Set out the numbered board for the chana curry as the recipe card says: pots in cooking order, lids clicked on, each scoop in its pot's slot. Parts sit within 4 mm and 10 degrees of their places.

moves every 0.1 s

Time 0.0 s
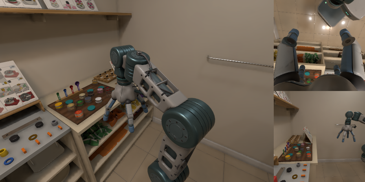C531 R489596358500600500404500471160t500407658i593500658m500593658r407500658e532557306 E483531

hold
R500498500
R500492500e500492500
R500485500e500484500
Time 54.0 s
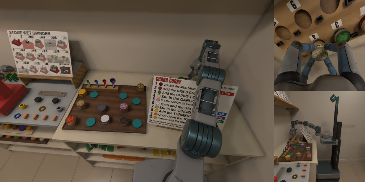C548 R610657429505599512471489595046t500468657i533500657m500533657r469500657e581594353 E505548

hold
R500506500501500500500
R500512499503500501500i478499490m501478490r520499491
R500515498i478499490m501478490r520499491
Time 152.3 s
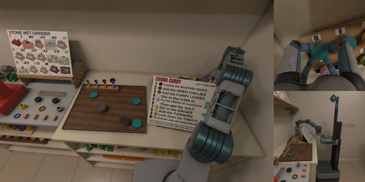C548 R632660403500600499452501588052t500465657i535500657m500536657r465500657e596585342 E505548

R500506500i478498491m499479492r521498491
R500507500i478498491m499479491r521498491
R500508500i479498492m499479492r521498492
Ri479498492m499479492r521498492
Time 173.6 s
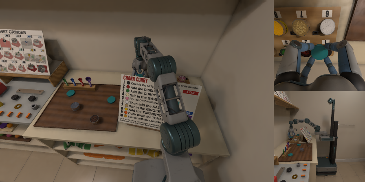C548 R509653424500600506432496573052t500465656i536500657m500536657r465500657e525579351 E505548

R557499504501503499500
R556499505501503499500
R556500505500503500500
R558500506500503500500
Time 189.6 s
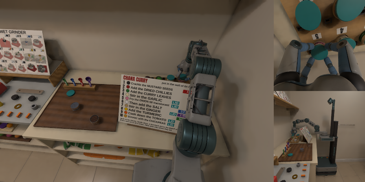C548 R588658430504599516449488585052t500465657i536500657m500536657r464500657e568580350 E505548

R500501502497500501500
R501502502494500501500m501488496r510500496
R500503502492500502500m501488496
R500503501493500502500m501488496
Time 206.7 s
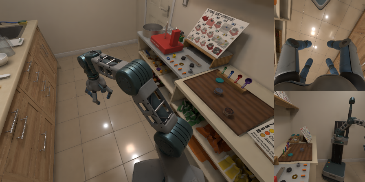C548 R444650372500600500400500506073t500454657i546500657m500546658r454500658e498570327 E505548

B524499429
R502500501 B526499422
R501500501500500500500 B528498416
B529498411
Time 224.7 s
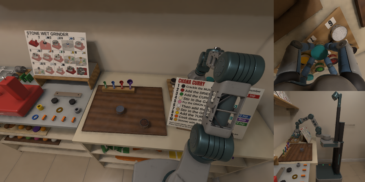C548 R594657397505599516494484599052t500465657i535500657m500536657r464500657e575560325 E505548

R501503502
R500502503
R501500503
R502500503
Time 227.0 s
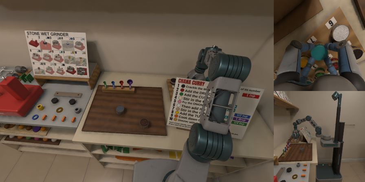C548 R595660400499600500495500600051t500466657i535500657m500535656r465500656e578568335 E505548

R500505500i478501491r520501493
R500501500i478501491m501478492r520501493
R500497500i478501491r520501493
R500494499i478501491r520501493
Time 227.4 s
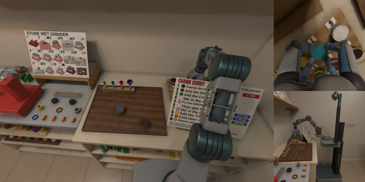C548 R595660399499600500495500600051t500466657i535500657m500536657r465500657e578568335 E505548

R500492499i478501491m501478491r521501492
Ri478501491m501478491r521501492
R500498501i478501491m501478491r521501492
Ri478501491m501478491r521501492
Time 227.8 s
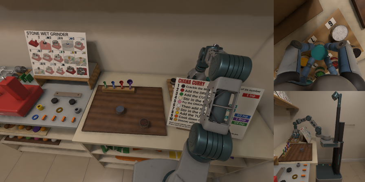C548 R595658399499600500495500600051t500466657i535500657m500536657r465500657e578567334 E505548

Ri478501491r521501492
Ri478501491r521501492
R500502500i478501491r521501492
R500504500i478501491r521501492
R500505500i478501491r521501492
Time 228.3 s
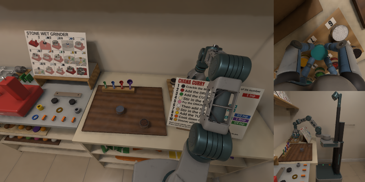C548 R595659399499600500495500600051t500466657i535500657m500536657r465500657e578567335 E505548

R500504500i478501491r521501492
Ri478501491r521501492
Ri478501491r521501492
Ri478501491r521501492
Ri478501491r521501492
Ri478501491r521502492
Rt500506498i489501496m500488496r511501497
Rt500499500i501500500m500499500r501500500
Rt500498500i502500500m500502500r498500500
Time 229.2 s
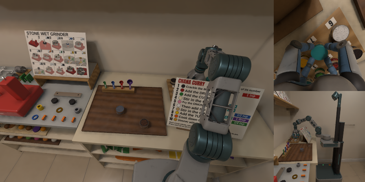C548 R595660399499600500495500600052t500465657i536500657m500536657r464500657e578568335 E505548

Rt500496500i504500500m500504500r496500500
Rt500491500i509500500m500509500r491500500
Rt500491500i509500500m500510500r491500500
Rm500506500
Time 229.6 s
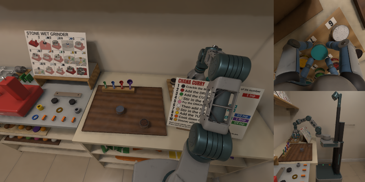C548 R595660399499600500495500600065t500458657i542500657m500542657r458500657e578568335 E505548

Rr497500500
R499493500500499500500
R496481501500498500500
R495478501t500500501
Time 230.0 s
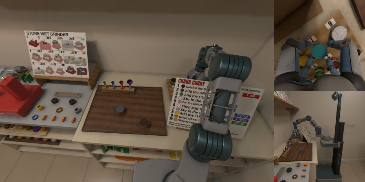C548 R594657399499600500494500600073t500454657i546500657m500546657r454500657e577567334 E505548

R497487501
R499498500500500500500
hold
R500500500
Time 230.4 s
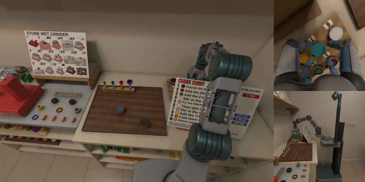C548 R593654400499600500493500600073t500454658i547500657m500546657r454500657e576566333 E505548

R497498501500499500500t500506499i495500500m500495500r505500500
R479494507501495499500t500512499i489500500m500489500r511500500
R459488513503491497500t500512500i489500500m500489500r511500500
R446486517504488496500t500511500i489500500m500489500r511500500
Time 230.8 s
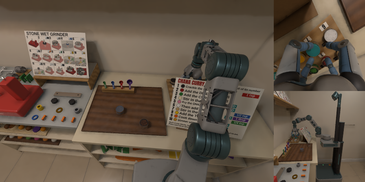C548 R585651402500600502486498599055t500464657i538500657m500538657r462500657e571565333 E505548

R445486517503487496500t500511500i489500500m500489500r511500500
R446487517503486496500t500510500i489500500m500489500r511500500
R445488517504486496500t500504500i496500500m500494500r504500500
R445488517504485496500t500503500i496500500m500496500r505500500
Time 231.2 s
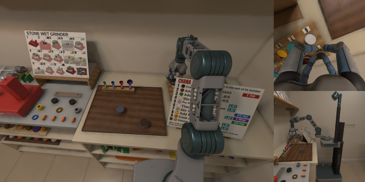C548 R562646409505600508467495594032t500475657i527500657m500526657r473500657e558563334 E505548

R446487517504485496500t500503499i496500499m500497499r504500499
R445488516504485496500t500511495i484500493m500485493r516500493
R444488515505484496500t500503499i496500498m500496498r505500498
R444489512505484495500t500508497i487500494m500487494r513500494
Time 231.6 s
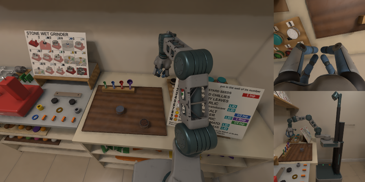C548 R542641415508599514450492586018t500482655i519500654m500519654r482500654e545564337 E505548

R444490509505484495500t500498502i501500502m500502502r498500502
R442492505505484495500t500504498i492500497m500493497r508500497
R442493502505484496500t500492503i509500505m500509505r490500505
R442495498505484496500
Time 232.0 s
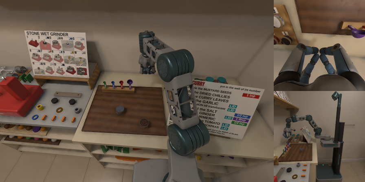C548 R516637419510597524428490569012t500483655i514500653m500515653r486500653e531565336 E505548

R443496494505484495500
R443498490505484495500t500498501
R443499487504484496500
R444499486504484496500
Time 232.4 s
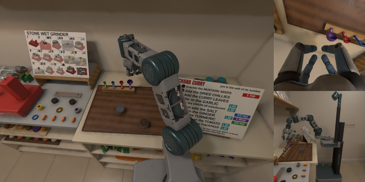C548 R495636416510594531415491552027t500476657i523500657m500523657r477500657e518565333 E505548

R444500485504485496500
R443500484505485496500e471506490
R444500484504485496500
R445500484504486496500
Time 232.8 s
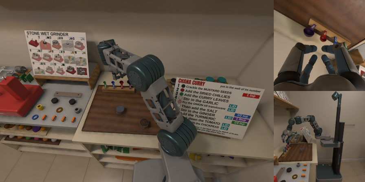C548 R469636409507592539404495529027t500477657i523500657m500523657r477500657e506567328 E505548

R444501484504487496500
R446506484504487497500
R453511487504488497500
R470518492503491498500
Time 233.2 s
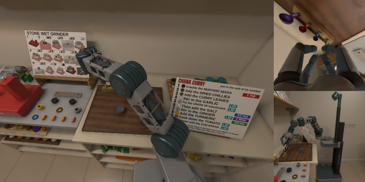C548 R447638403504589545401498511027t500477657i523500657m500523657r477500657e492571324 E505548

R486522496502494499500
R498515499
R501505500500499500500
hold
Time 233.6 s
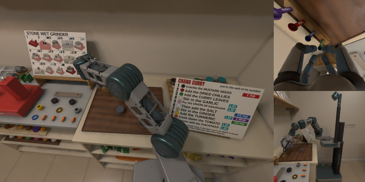C548 R443644402502588547400500505027t500477657i523500657m500523657r477500657e490573324 E505548

hold
hold
hold
R500507503501500500500
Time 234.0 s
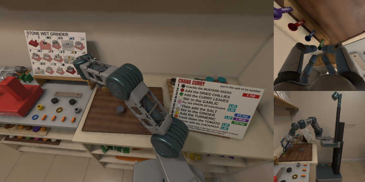C548 R443644402502588547400500505027t500477657i523500657m500523657r477500657e491573324 E505548

R500514507
R500517509501500501500
R500515508502500501500
R501512506
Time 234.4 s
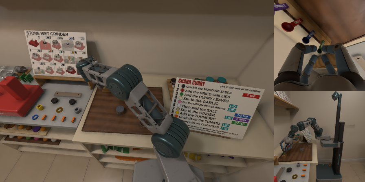C548 R443650405502587549400499506027t500477657i523500657m500523657r477500657e490575326 E505548

R500510504
R500506503
hold
hold
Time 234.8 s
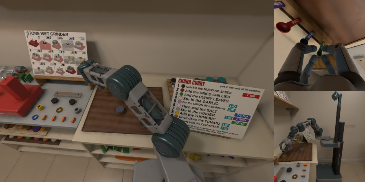C548 R443653406502587549400499505027t500477657i523500657m500523657r477500657e490576327 E505548

Rt500505500i495500500m500496500r505500500
hold
Rt500505500i495500500m500495500r505500500
Rt500505500i495500500m500495500r505500500
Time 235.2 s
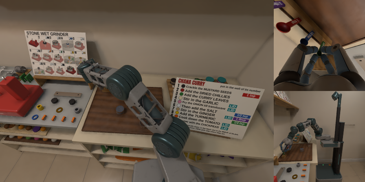C548 R443653406502587549400499505018t500482657i518500657m500519657r481500658e490576327 E505548

Rt500505500i495500500m500495500r505500500
Rt500500499i495500500m500501500r505500500
Rt500499500i495500500r500500499
Ri495500500m500500499
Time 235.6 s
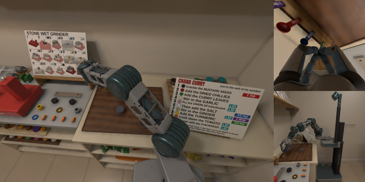C548 R443653406502587549400499505018t500482658i513500658m500519658r484500658e490576327 E505548

Ri495500500
Rt500504498i495500497m500494497r508500497
Rt500509495i489500492m500486493r516500493
Rt500512494i485500490m500482491r520500491
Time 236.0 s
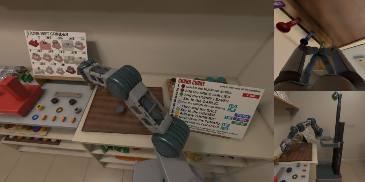C548 R443653406502587549400499505014t500484657i510500656m500517657r485500657e490576327 E505548

Rt500510495r518500491
Rm500484492
R500499500
R500497500
R501493500
R501487500
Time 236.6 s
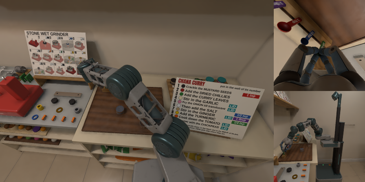C548 R443651406502587549400499505014t500484657i510500656m500517657r485500657e490576327 E505548

R500481500
R500476500
R510478504
R527484510
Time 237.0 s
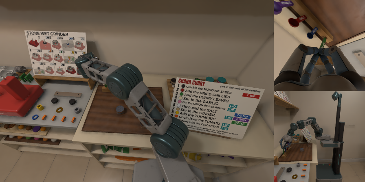C548 R444643407501587549400499505014t500484657i510500656m500517657r485500657e491573326 E505548

R542491516
R550495519499500500500
R552498520
R553499520499499500500
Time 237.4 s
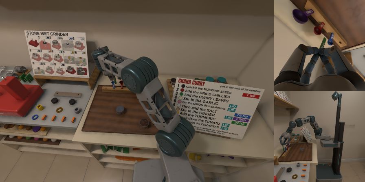C548 R463640414502587549400499505014t500484657i510500656m500517657r485500657e505568329 E505548

R554498520498499500500i487500492m501484491r518500490
R554498518m501484491e538495508
R555498515m502484492e538495506
R556499512499499500500i487500493m502484492
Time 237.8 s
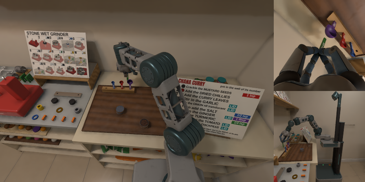C548 R485640422502588547400500504013t500484657i510500656m500517657r485500657e520566332 E505548

R555498509m502484492
R556498506498500500500m502484492
R557498502498500500500m502484492
R557498498m502484492
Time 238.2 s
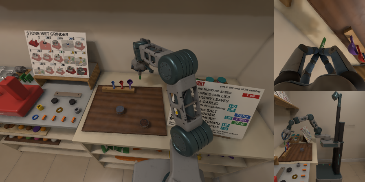C548 R506639425501589546400500504013t500484657i510500656m500517657r485500657e535562331 E505548

R556498495499499500500m502484492
R556498492498499500500m502484492
R556499490m502484491
R556499489m502484491r519500490
